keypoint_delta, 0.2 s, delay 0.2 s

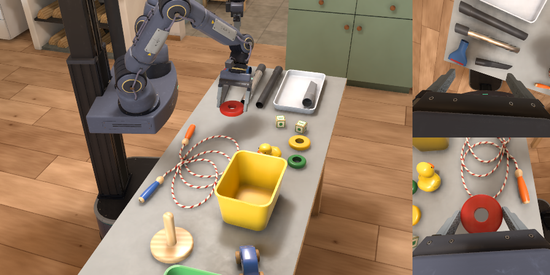R 48 914 1433, -18 85 -49, -94 0 34, 88. L 87 770 1772, 0 100 0, -9 0 -100, 110. Base. Camera 1778, -3 59 81, 100 5 0

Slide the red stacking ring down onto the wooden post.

R465484406498499506512499491 L500500500500500499500500499 B500500500
